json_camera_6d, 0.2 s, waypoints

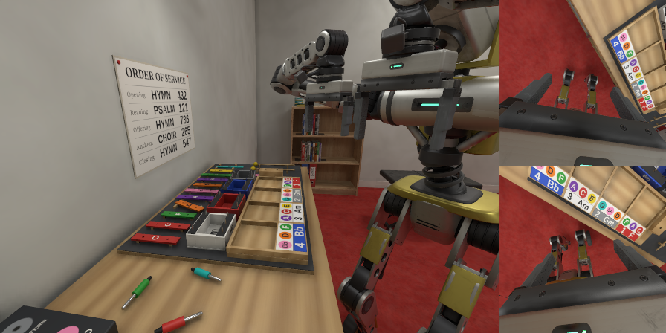R 207 -102 610, 3 96 28, -53 -23 82, 110. L 240 -50 372, 3 96 29, -53 -23 81, 110. Base. Camera 351, -3 -96 -29
{"right": {"position": [0.207, -0.102, 0.610], "rotation": [-0.847, 0.175, -0.503, -0.531, -0.226, 0.817], "gripper": 0.110}, "left": {"position": [0.240, -0.050, 0.372], "rotation": [-0.845, 0.175, -0.505, -0.534, -0.232, 0.813], "gripper": 0.110}, "base": [0.000, 0.000, 0.000]}

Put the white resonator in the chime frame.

{"right": {"position": [0.208, -0.102, 0.610], "rotation": [-0.847, 0.176, -0.502, -0.531, -0.226, 0.816], "gripper": 0.110}, "left": {"position": [0.240, -0.050, 0.371], "rotation": [-0.845, 0.176, -0.505, -0.535, -0.232, 0.813], "gripper": 0.110}, "base": [0.072, 0.001, 0.010]}
